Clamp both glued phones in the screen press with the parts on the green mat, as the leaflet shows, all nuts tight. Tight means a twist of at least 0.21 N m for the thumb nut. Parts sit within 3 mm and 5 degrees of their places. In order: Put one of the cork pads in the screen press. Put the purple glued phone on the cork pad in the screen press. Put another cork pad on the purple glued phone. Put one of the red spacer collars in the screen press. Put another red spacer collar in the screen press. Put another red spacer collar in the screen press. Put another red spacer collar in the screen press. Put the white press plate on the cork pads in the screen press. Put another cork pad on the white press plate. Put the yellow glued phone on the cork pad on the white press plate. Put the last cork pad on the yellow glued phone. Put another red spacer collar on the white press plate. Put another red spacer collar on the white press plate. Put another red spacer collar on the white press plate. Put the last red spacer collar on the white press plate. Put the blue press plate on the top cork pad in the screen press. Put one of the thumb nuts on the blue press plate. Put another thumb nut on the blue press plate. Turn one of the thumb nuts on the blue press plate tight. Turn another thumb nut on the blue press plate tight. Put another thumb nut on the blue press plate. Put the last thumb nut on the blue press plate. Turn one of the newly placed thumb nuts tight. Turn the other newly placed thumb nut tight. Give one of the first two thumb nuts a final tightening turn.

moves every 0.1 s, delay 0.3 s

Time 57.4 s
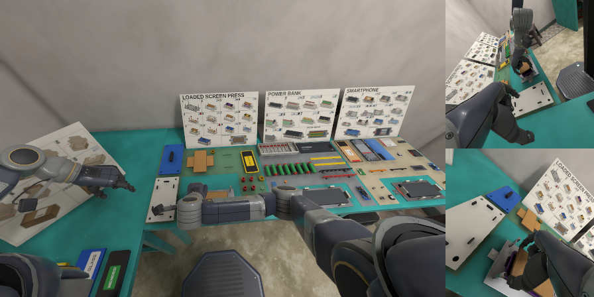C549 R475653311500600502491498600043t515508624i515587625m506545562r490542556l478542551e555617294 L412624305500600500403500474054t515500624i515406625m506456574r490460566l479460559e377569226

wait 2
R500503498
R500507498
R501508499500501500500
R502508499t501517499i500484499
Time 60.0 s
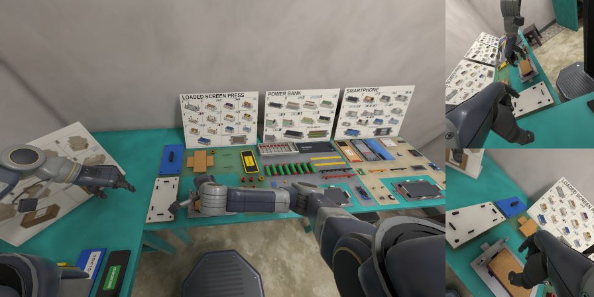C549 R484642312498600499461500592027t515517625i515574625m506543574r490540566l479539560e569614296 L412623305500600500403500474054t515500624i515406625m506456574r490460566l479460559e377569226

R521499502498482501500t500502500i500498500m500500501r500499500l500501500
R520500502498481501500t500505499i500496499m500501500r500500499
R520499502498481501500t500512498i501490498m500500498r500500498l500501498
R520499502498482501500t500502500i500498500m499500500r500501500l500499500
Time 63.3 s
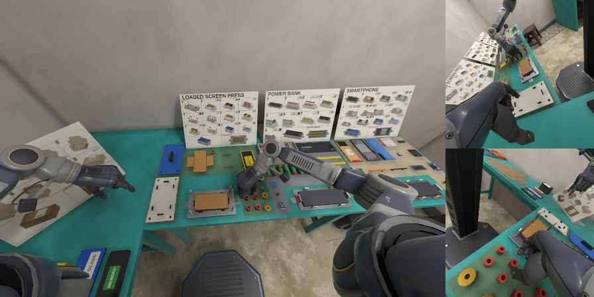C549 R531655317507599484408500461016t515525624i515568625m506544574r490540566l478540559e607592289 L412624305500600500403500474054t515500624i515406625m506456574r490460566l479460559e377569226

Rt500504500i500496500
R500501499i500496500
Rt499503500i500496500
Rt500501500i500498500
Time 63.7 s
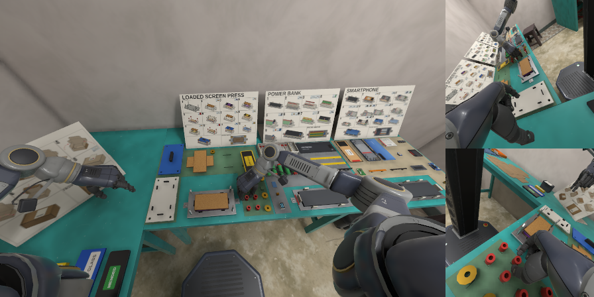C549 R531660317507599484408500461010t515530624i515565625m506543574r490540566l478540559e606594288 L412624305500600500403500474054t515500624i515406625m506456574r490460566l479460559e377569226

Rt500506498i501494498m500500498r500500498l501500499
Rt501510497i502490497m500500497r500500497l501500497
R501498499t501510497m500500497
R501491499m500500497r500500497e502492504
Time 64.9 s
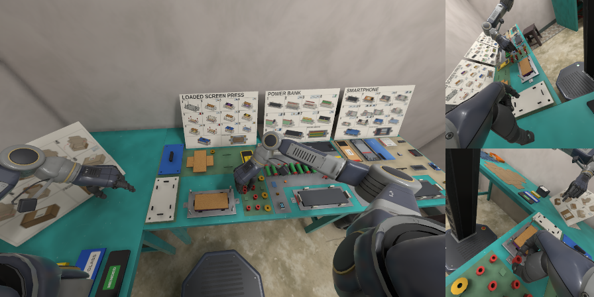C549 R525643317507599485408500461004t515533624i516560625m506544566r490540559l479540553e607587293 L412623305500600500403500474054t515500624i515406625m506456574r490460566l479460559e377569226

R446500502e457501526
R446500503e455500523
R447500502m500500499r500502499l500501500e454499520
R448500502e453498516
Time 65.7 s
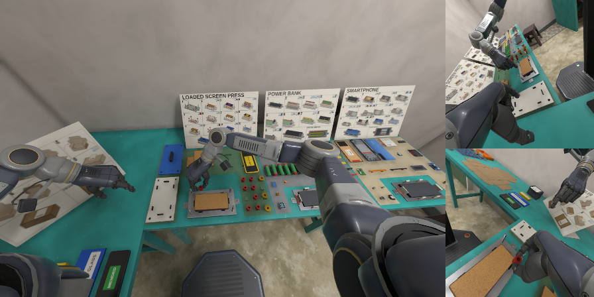C549 R478642320507598484408501461004t515533624i516560625m507545563r490543556l478542551e572586314 L412624305500600500403500474054t515500624i515406625m506456574r490460566l479460559e377569226

R498504500
R502503500
hold
R501500499
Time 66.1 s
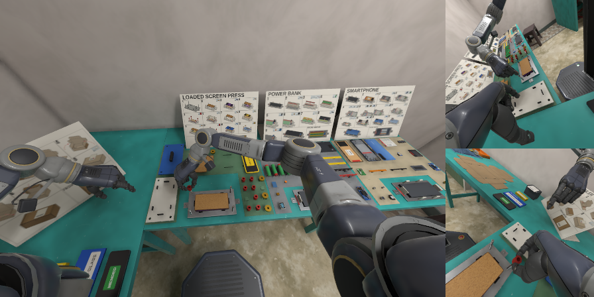C549 R469643320507598484408500461004t515533624i516560625m507545562r490543556l478542551e560586316 L412624305500600500403500474054t515500624i515406625m506456574r490460566l479460559e377569226

hold
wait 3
R501504500
R501510500
R501515499499500500500
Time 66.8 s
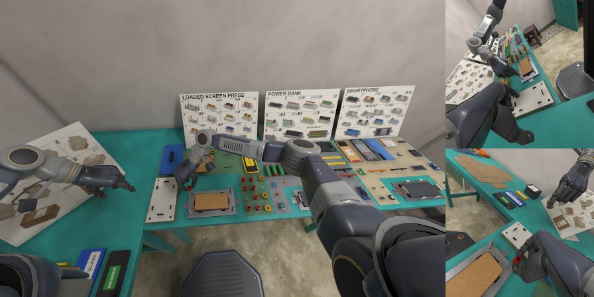C549 R469644320507599484408500461004t515533624i516560625m507545562r490543556l478542551e560586316 L412624305500600500403500474054t515500624i515406625m506456574r490460566l479460559e377569226

R501518499
R501519499e496506497
R501518499
R501516499
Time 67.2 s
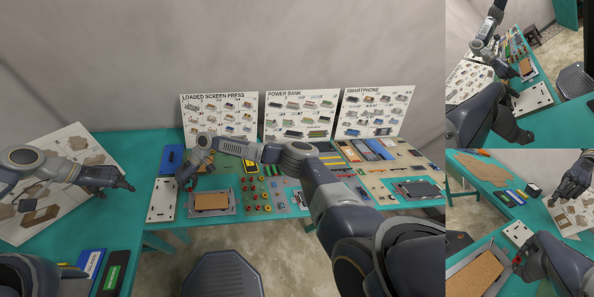C549 R469648321507598484408500461004t515533624i516560625m507545562r490543556l478542551e560589315 L412623305500600500403500474054t515500624i515406625m506456574r490460566l479460559e377569226

R501513499t501507498i501493498
R501509499t500502499i500498499
R501505499t500499500i500501500
R501502499t500498500i500502500
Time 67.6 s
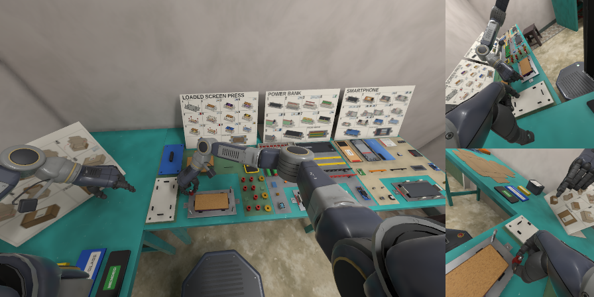C549 R469656321507598483408500461004t515533624i516560625m507545562r490543556l478542551e558592313 L412624305500600500403500474054t515500624i515406625m506456574r490460566l479460559e377569226

Rt500497500i500503500
Rt500496500i500504500
Rm500500502r500499501l500499501
R501498499t500497500i500503500m500499506r500499502l500500503
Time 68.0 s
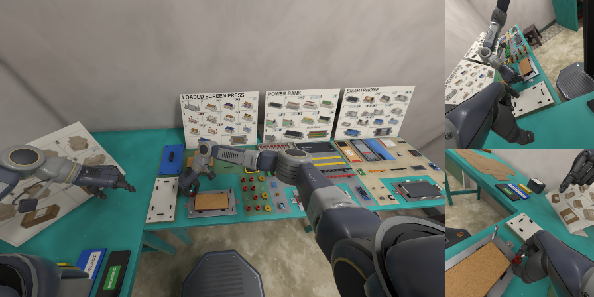C549 R469659321507598483408500461007t515532624i516562625m507545562r490543556l478542551e557593313 L412624305500600500403500474054t515500624i515406625m506456574r490460566l479460559e377569226

R501491499t500497500i499502500m500500507r500498506l500499504
R502481499t500498501m500500506r500499504l501497504
R504468499500501500500i499501501m500500505r500498506l501498505e509485507
R508461498500503500500t500499501i500501501m500499504r500499505e515481508
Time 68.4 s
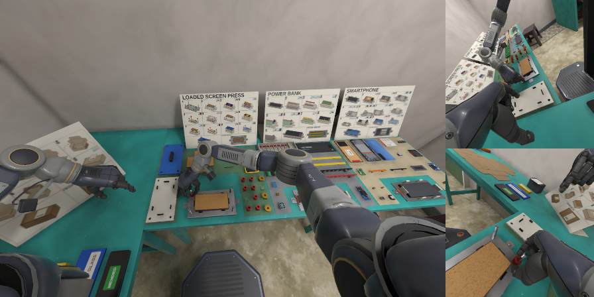C549 R469659320507598483408500461012t515528624i516566625m507544565r490542557l478541552e557593313 L412624305500600500403500474054t515500624i515406625m506456574r490460566l479460559e377569226

R518470495500506500500t500499500i500501500e527487502
R530483492500510500500m500500502r500500502l500500502e539495495
R542493490500513500500e551501487
R550498488500516500500e558503479
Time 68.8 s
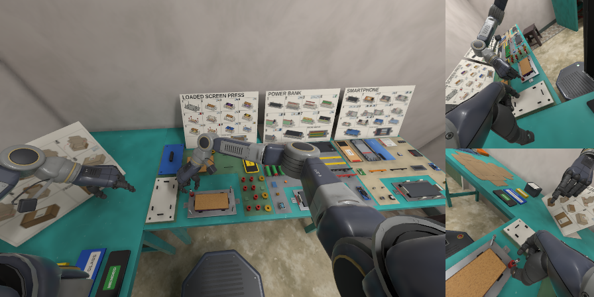C549 R470646320506598484407500463015t515526625i515568626m507543572r490540564l478539558e562587315 L412623305501600500403501474054t515500624i515406625m506456574r490460566l479460559e377569226

R553499486500518500500e560502471
R553499486500518500500e558500464
R553500486499517500500e554498459
R553500486499517500500e551497452
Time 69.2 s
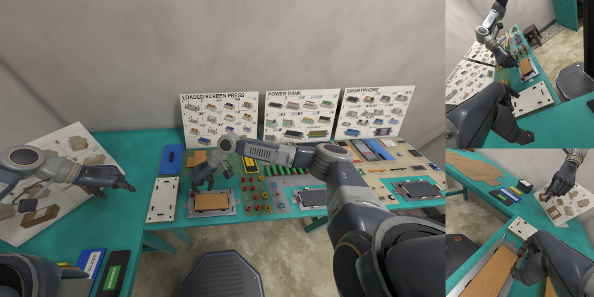C549 R487642316503599483402500482016t515525624i515569625m507543574r490540566l478539560e584587309 L412624305501600500403501474054t515500624i515406625m506456574r490460566l479460559e377569226

R553500487500518500500e546495446
R552500487500517499500
R544504489500514499500
R534510491500511500500
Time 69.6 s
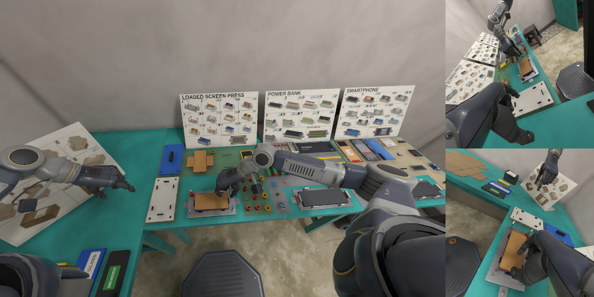C549 R510642310498598483400499510016t515525624i515569625m507543574r490540566l478539560e609586291 L412624305501600500403501474054t515500624i515406625m506456574r490460566l479460559e377569226

R520515495499507500500
R509518498499503499500
R504515500500501499500
R502509499
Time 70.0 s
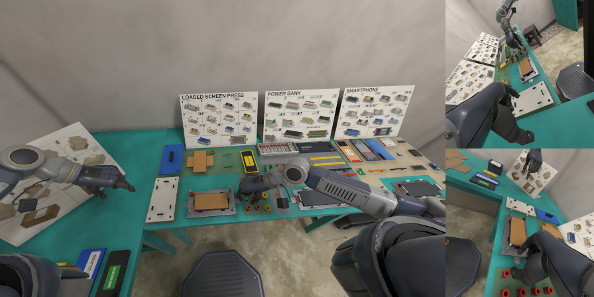C549 R529644306494599484405499532016t515525624i515569625m507543574r490540566l478539560e622585267 L412623305500600500403500474054t515500624i515406625m506456574r490460566l479460559e377569226

hold
hold
hold
R500500500
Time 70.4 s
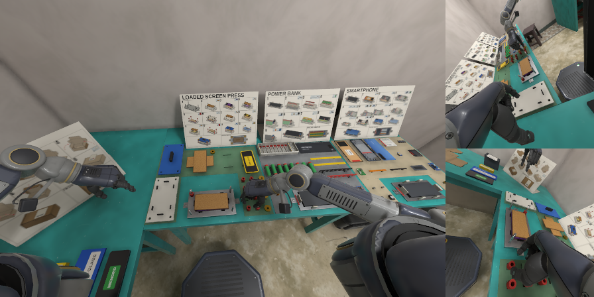C549 R532651305494598483406500535016t515525624i515569625m507543574r490540566l478539560e622588263 L412624305500600500403500474054t515500624i515406625m506456574r490460566l479460559e377569226

hold
hold
hold
R501507499
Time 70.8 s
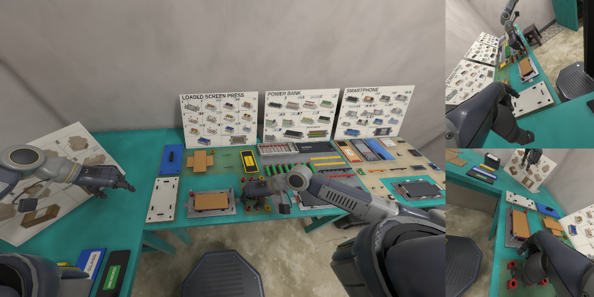C549 R531651305494598484406500535016t515525624i515569625m507543574r490540566l478539560e622588263 L412624305500600500403500474054t515500624i515406625m506456574r490460566l479460559e377569226

R501515499e498505500
R500517499e497506501
R500515499t500504500i500496500e497506500
R501511499t500505500e498505499
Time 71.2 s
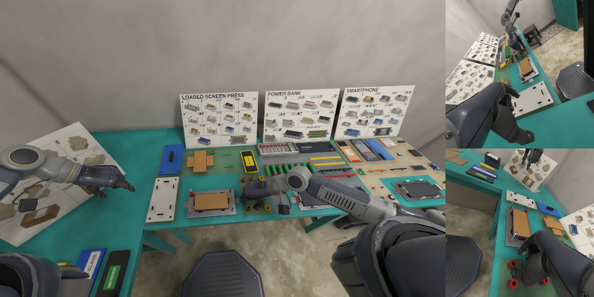C549 R532653305494598484406500535016t515525624i515569625m507543574r490540566l478539560e622588263 L412624305500600500403500474054t515500624i515406625m506456574r490460566l479460559e377569226

R501507499t500505500i500496500e499503500
Rt500505500i500495500
R500500499t500504500
Rt500501500i500499500
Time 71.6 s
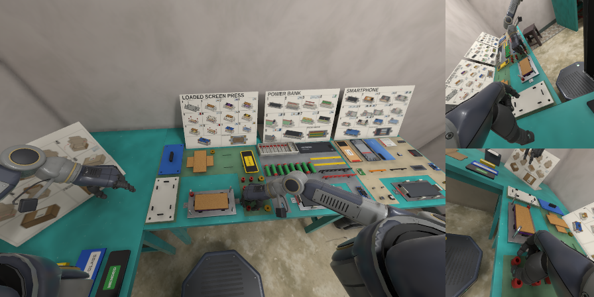C549 R532659305494598483406500535011t515528624i515566625m507543574r490540566l478539560e621591263 L412624305500600500403500474054t515500624i515406625m506456574r490460566l479460559e377569226

Rt501505499i501495499m500500499r500500499l501500499
Rt501509497i502490497m500500497r500500497l501500497
Rt501512497i502488497
R500498499m500500497r500500497l501500497
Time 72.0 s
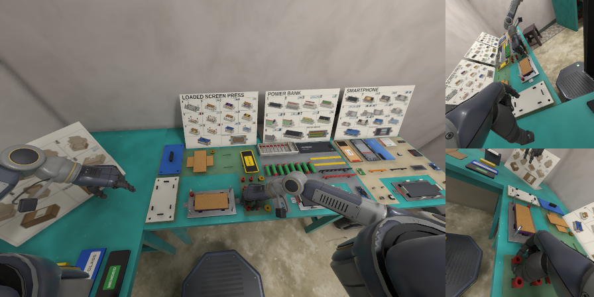C549 R532660305494598484406500535006t515532624i515563625m507543574r490540566l478539560e621591263 L412624305500600500403500474054t515500624i515406625m506456574r490460566l479460559e377569226

R500491499i501490497m500500497r500500497l501500497
R500483499t501510497m500500497
R499474499t501507498i501492498m500500497r500500497l500500498
R497468499t500506498i501494498m500500497r500501497l500500498
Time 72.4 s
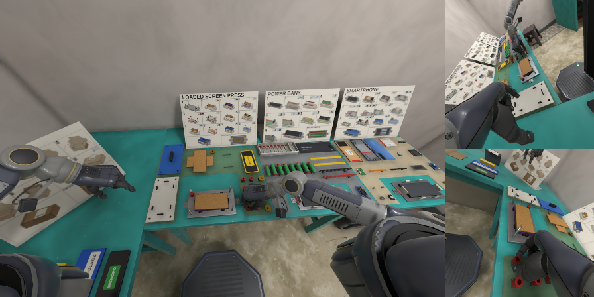C549 R531659305494598484406500535003t515534624i516561625m507544570r490540562l479539556e621591263 L412624305500600500403500474054t515500624i515406625m506456574r490460566l479460559e377569226

R496473499t500505498i501495498m500500497l500501498
R493482498t500504499i500496499m500501498l500501499
R483486497t500505499r499501500l500501500
R472488497t501509498i501492498e490500528
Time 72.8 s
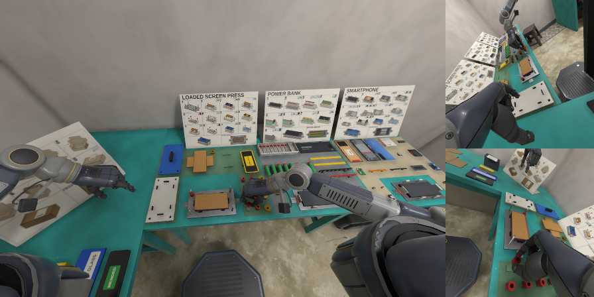C549 R530647305494599484406500535004t515533624i516561625m507544567r490540559l479539553e622587264 L412624305500600500403500474054t515500624i515406625m506456574r490460566l479460559e377569226

R459493495t501510497i502490497m500500499r500501499l500501499
R450497495t501509498
R447499494t500507498i501492498r500501499
R447499494t500506498i500493498
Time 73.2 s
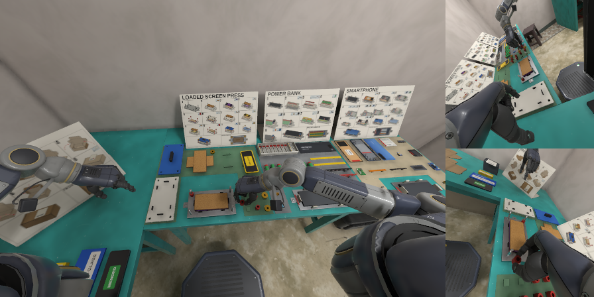C549 R521642305494598484406500535004t515534624i515561626m507545565r490541558l478541553e620585272 L412624305500600500403500474054t515500624i515406625m506456574r490460566l479460559e377569226

R447499493t500505499i500495499m499500501r500500501l500500501
R448500493t501504499i501496499m499500502r500500502e452514533
R449500494t501503499m500500503r500499502l501499502e451510529
R452500495i501497499m500499503r500499503l501499502e453508523
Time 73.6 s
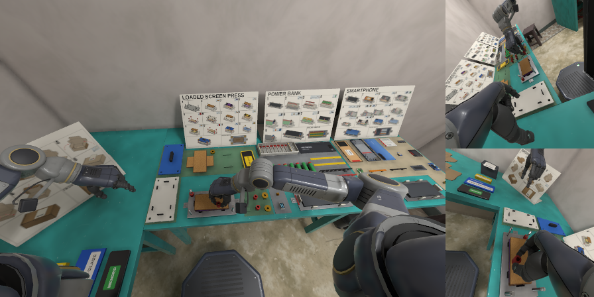C549 R497641302494598483406501534004t515534624i515561626m507544564r490542557l478541552e605593290 L412624305500600500403500474054t515500624i515406625m506456574r490460566l479460559e377569226

R464501496t500502499i500497499m500499503r500499503l501499503
R478503497t500503499m500500503
R490504498500500501500t501506499i501493498m500500501l500500501
R498505499t501510498i501490497m500501498r500501498l500500498
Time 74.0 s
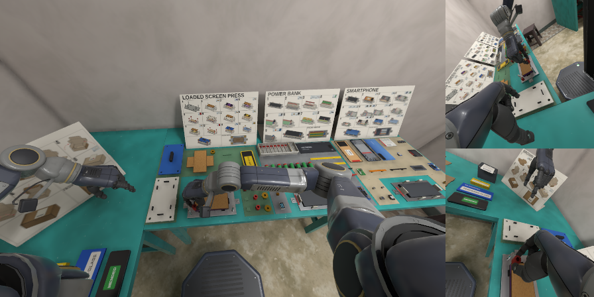C549 R475642300495598483406501534004t515533624i516561626m506544568r490541560l479540554e583598304 L412624305500600500403500474054t515500624i515406625m506456574r490460566l479460559e377569226

Rt501510497i501490497m500500497
Rt501509497m500500497r500500497
Rt500507498i501493498m500500497r500501497l500501498
hold
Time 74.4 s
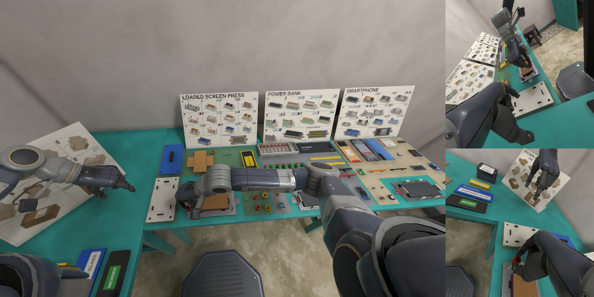C549 R471644300494598483406500535004t515534624i515561625m507544568r490541561l479540555e577600305 L412624305500600500403500474054t515500624i515406625m506456574r490460566l479460559e377569226

Rt500506498
Ri501494498
Rm500500501r499500501
Rt501507498i501493498
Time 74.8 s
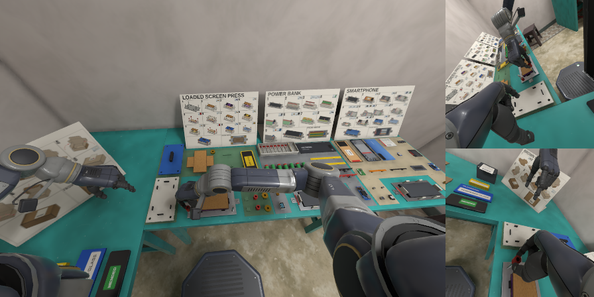C549 R471644300494598483406500535004t515533624i515561625m507544565r490542558l478541552e577600305 L412624305500600500403500474054t515500624i515406625m506456574r490460566l479460559e377569226

Rt501510497i501490497m500501500r499500500
Rt501511497i501489497m500501499r500500499l500500499
R501500499t501512497i502489497m500501498r500501498l500501499
R501504500499500501500
R501509501t501510498
R501514501t501507498i501492497
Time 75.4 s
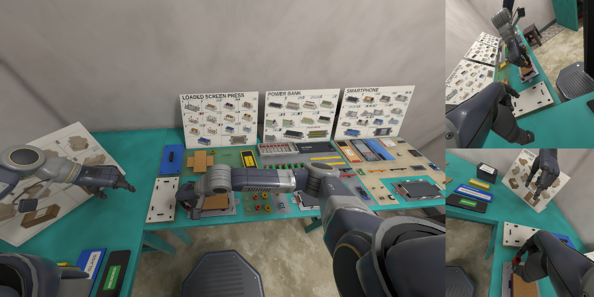C549 R471644300494598483406500535004t515533624i516560625m507545565r489542558l478541552e577600305 L412624305500600500403500474054t515500624i515406625m506456574r490460566l479460559e377569226

R501517500t501505498i501494498
R500519499t501504499i500495499m500499502r500499501l501499501
R501519498i500496499m500499503r500499502l501499502
R501517499t501507498i501493498r500499502e501504497
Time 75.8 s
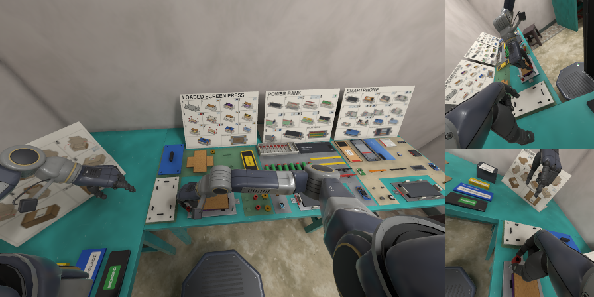C549 R471648300493598482406500534004t515534624i516560625m507545563r490543556l478542551e577602303 L412624305500600500403500474054t515500624i515406625m506456574r490460566l479460559e377569226

R501514499t501505499i501495499m500500501
R501509499t500502500i500498500m500500499r500500499l500500499
R501506499t500499500i500501500
Rt500497500i500502500
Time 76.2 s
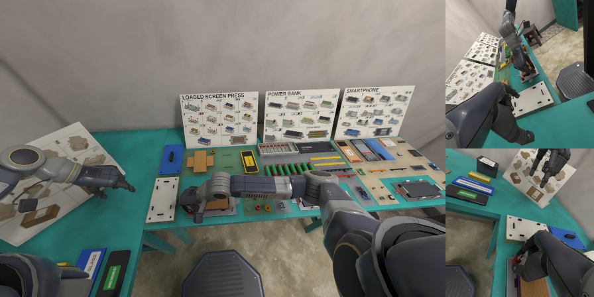C549 R471656300493598482406500534004t515533624i515561625m507544566r490542558l478541553e578605301 L412624305500600500403500474054t515500624i515406625m506456574r490460566l479460559e377569226

Rt500496500i500503500
Rt500495500i499505500
Rt500495500i499506500m500499503r500499502l500500502
Rm500498504r500497503l500499503
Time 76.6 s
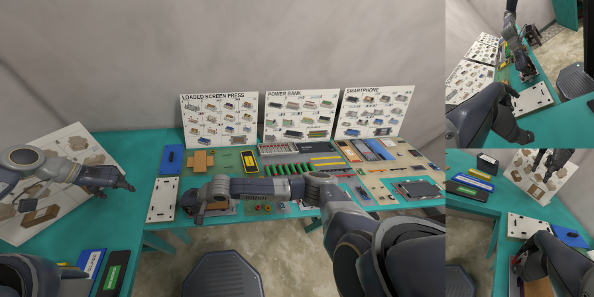C549 R471659300493598482406500534007t515531625i516562626m507544565r490542558l478541552e577606300 L412624305500600500403500474054t515500624i515406625m506456574r490460566l479460559e377569226

Ri500502500m499500507r500499506
Rl501498503
R501495499l501499503
R501488499m500500502r500500502l501499503
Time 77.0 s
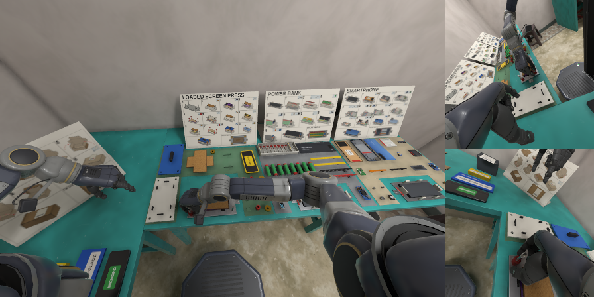C549 R471659300493598482406500534015t515526625i515568626m507543567r490541559l478541554e577606300 L412624305500600500403500474054t515500624i515406625m506456574r490460566l479460559e377569226

R502477500m500500502r500500502
R504466501m500500502r500500502l500500502
R511466504
R522475509e520484503
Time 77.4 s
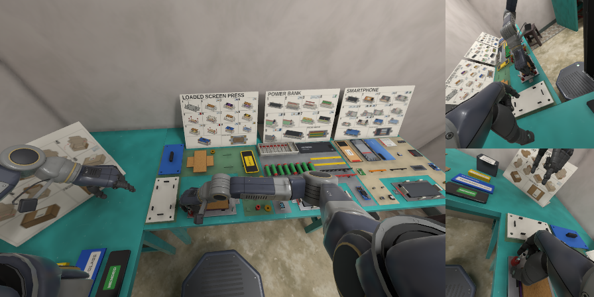C549 R471657300493598483406500535016t515525625i515569626m506543572r490540564l479539557e578605301 L412624305500600500403500474054t515500624i515406625m506456574r490460566l479460559e377569226

R533485514e531484496
R542494518e538487488
R546499521e540488482
R547500522e537488479
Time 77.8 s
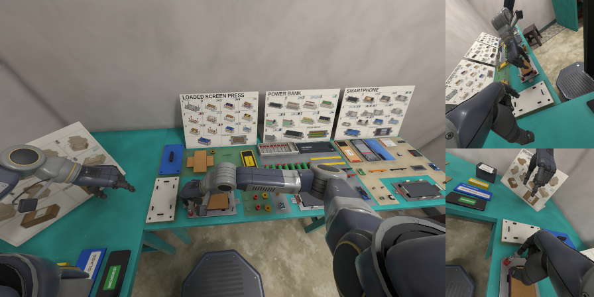C549 R476644303493598483406499535016t515525625i515569626m506543574r490540566l478539559e583599303 L412624305501600500403501474054t515500624i515406625m506456574r490460566l479460559e377569226

R547500521e533488478
R546500521501500499500
R546500522
R547500521
